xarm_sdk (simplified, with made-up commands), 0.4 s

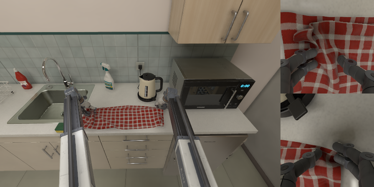R 786 -32 24, 32 22 -92, 16 -97 -17, 19, tips 0 -18 145, 12 17 147, -12 19 146. L 630 498 24, 16 -24 -96, 17 -95 26, 35, tips 0 27 146, 12 -26 146, -12 -25 146. Camera 46 15 763, 76 13 -63, 16 -99 0
right.set_servo_cartesian([786.4, -31.5, 24.0, -169.5, -20.5, 5.9])
right.set_gripper_position(129)
right.move_thumb(0.0, -18.0, 145.3)
right.move_index(11.5, 17.2, 146.6)
right.move_middle(-11.5, 19.1, 145.6)
left.set_servo_cartesian([630.0, 498.4, 24.4, 164.6, -6.5, 12.1])
left.set_gripper_position(233)
left.move_thumb(0.0, 26.6, 145.7)
left.move_index(11.5, -25.5, 146.2)
left.move_middle(-11.5, -24.7, 145.9)

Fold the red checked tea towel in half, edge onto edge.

right.set_servo_cartesian([789.0, -38.3, 22.7, -169.5, -20.5, 5.9])
right.set_gripper_position(226)
right.move_thumb(0.0, -27.0, 145.3)
right.move_index(11.5, 26.2, 146.6)
right.move_middle(-11.5, 27.2, 146.7)
left.set_servo_cartesian([629.7, 508.8, 22.7, 164.6, -6.5, 12.2])
left.set_gripper_position(255)
left.move_thumb(0.0, 26.7, 145.7)
left.move_index(11.5, -27.5, 147.1)
left.move_middle(-11.5, -29.7, 146.9)
